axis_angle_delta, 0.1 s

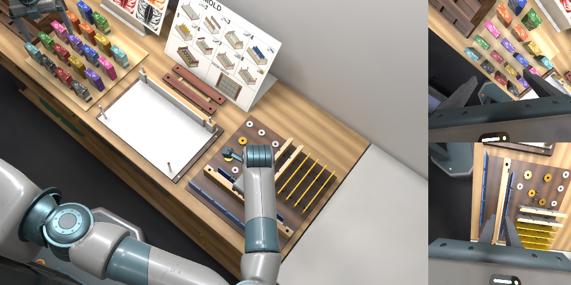R 437 -537 167, 0 0 -100, 98 -21 0, 25. L 599 306 223, 0 0 -100, 64 -76 0, 128. Camera 45 -619 1379, 36 19 -91, 47 -88 0

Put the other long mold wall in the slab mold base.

right position: 0.1 0.0 -0.7
left position: 0.0 0.0 0.0
